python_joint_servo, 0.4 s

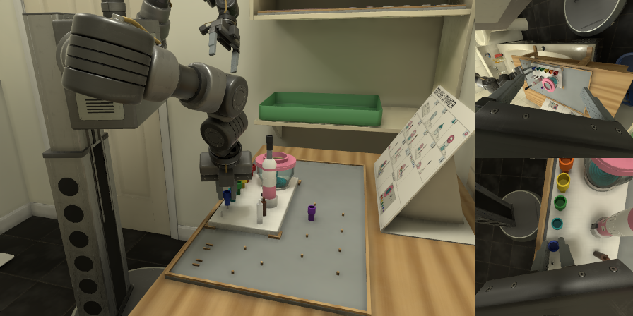R joints 104 67 -121 131 -51 6 -123, 366 -297 64, -3 42 -91, 100 7 0, 19. L joints 160 -17 146 140 71 35 157, 340 136 331, -6 -60 -80, 51 67 -53, 110. Torso joints 689. Base. Camera 420 -1072 440, -3 94 -35, 100 3 -2
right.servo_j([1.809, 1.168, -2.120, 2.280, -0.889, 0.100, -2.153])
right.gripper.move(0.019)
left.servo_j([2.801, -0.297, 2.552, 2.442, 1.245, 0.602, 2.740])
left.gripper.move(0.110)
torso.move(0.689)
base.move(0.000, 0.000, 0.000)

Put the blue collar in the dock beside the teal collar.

right.servo_j([1.795, 1.165, -2.124, 2.272, -0.883, 0.091, -2.163])
right.gripper.move(0.012)
left.servo_j([2.801, -0.298, 2.553, 2.441, 1.246, 0.602, 2.742])
